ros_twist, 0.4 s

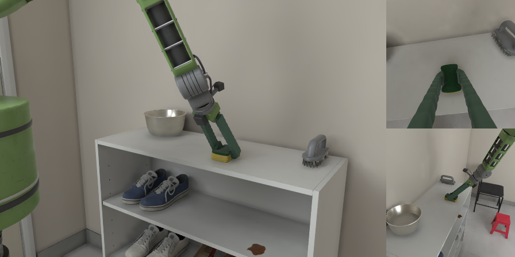R 276 -716 889, 46 -45 -77, -70 -71 -1, 42. Camera -798 -425 1224, 96 -16 -23, -16 -99 0

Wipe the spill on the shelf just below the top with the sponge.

twist: {linear: {x: 0.009, y: -0.018, z: -0.002}, angular: {x: 0.00, y: 0.00, z: 0.00}}
gripper: {position: 0.039}
